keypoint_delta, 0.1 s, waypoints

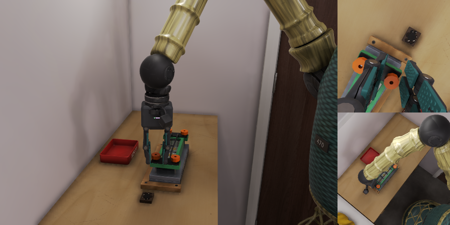R -30 381 726, -1 100 0, -100 -1 -5, 32. Camera 1364, 0 34 94, 100 -1 0

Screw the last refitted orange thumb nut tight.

R504499501498501511502501487
